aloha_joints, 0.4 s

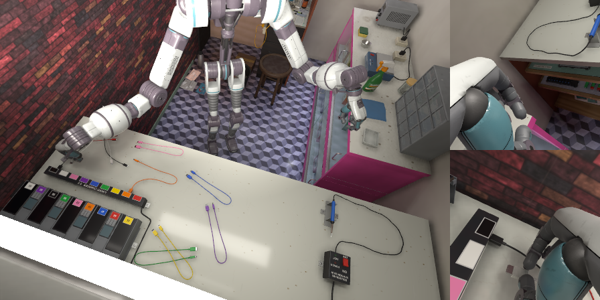R joints 33 30 40 68 -33 -92 75, 461 -913 49, 6 -8 -100, -59 -81 3, 1, tips 24 43 134, 27 73 135, 9 56 79. L joints 24 31 11 113 21 -97 18, 621 482 201, 0 1 -100, -94 -34 -1, 2, tips 24 -42 133, 27 -75 135, 9 -54 93. Torso joints 567. Base. Camera 1146 -322 1102, -48 15 -86, 22 97 5
[0.415, 0.548, 0.184, 1.973, 0.359, -1.691, 0.313, 0.02, 0.024, -0.042, 0.133, 0.027, -0.075, 0.135, 0.009, -0.054, 0.093, 0.577, 0.519, 0.699, 1.180, -0.579, -1.601, 1.306, 0.01, 0.024, 0.043, 0.134, 0.027, 0.073, 0.135, 0.009, 0.056, 0.079, 0.567, 0.000, 0.000, 0.000]

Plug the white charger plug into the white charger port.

[0.415, 0.548, 0.185, 1.973, 0.359, -1.691, 0.313, 0.02, 0.024, -0.042, 0.133, 0.026, -0.075, 0.135, 0.009, -0.054, 0.093, 0.633, 0.545, 0.674, 1.015, -0.593, -1.496, 1.376, 0.00, 0.027, 0.055, 0.128, 0.029, 0.063, 0.129, 0.009, 0.056, 0.079, 0.567, 0.000, 0.000, 0.000]
